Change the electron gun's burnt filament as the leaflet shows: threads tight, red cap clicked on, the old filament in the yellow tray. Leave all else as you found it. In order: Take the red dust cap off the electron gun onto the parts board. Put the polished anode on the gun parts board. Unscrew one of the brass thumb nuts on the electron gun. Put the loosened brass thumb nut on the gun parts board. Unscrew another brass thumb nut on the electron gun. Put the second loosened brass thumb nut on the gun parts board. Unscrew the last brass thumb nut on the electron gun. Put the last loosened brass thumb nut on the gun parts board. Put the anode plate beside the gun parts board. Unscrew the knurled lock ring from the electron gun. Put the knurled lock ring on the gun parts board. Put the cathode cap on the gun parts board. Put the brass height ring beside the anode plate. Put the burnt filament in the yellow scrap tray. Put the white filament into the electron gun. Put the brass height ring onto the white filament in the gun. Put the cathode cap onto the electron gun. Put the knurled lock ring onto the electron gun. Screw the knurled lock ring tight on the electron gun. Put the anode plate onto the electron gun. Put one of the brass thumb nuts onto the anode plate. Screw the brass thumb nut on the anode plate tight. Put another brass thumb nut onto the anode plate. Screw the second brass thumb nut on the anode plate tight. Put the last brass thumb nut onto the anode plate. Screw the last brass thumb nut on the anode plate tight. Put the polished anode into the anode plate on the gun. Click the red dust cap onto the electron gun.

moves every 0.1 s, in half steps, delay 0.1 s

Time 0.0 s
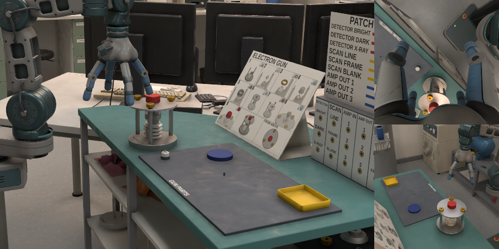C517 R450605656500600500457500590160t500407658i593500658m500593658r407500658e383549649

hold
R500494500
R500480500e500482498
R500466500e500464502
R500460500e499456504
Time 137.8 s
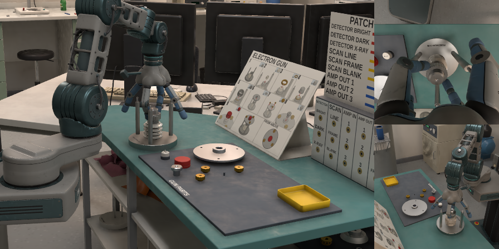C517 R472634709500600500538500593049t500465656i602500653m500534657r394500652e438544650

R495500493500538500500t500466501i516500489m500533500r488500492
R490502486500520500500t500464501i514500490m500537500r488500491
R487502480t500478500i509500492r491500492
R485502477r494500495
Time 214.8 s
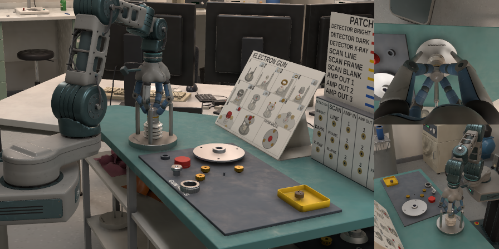C517 R472631709500600500534500594027t500477657i523500657m500523657r477500657e437544650

R500500498t500502499i496500498m500496498r504500498
Rt500499500i501500500m500501500r499500500
Rt500497500i503500500m500503500r497500500
Rt500495500i505500500m500505500r495500500
Rt500493500i506500500m500506500r493500500
Rt500495500r495500500
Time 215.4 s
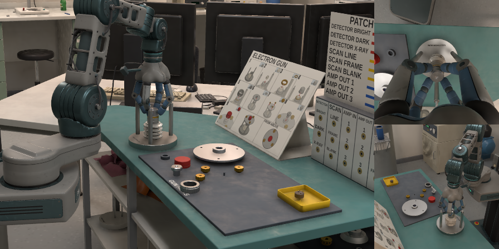C517 R472631709500600500534500594035t500473657i527500657m500527657r473500657e437544650

hold
R500498500
R500488500
R500474500
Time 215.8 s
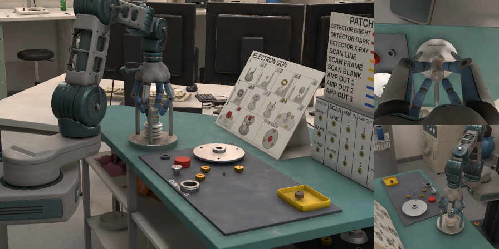C517 R472631709500600500534500594043t500469657i531500657m500531657r469500657e437544650

R500458500
R500446500
R500442500
R500448500
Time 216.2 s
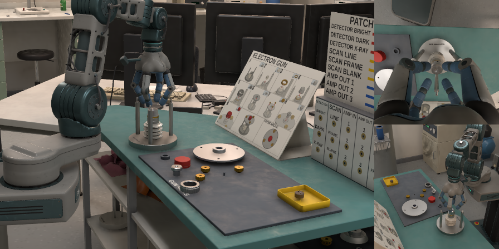C517 R472622709500600500534500594043t500469657i531500657m500531657r469500657e436543648

R500468500
hold
hold
hold
hold
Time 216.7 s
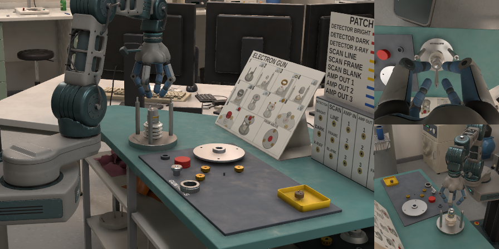C517 R472616709500600500534500594043t500469657i531500657m500531657r469500657e435543647

Rt500497502i505500502m500503502r495500502
Rt500482505i524500505m500518505r473500506
Rt500462505i557500502m500540505r443500502
Rt500449500i579500486m500554500r419500484
Rt500455496i564500482m500547496r438500483
Rt500472494i537500483r463500483
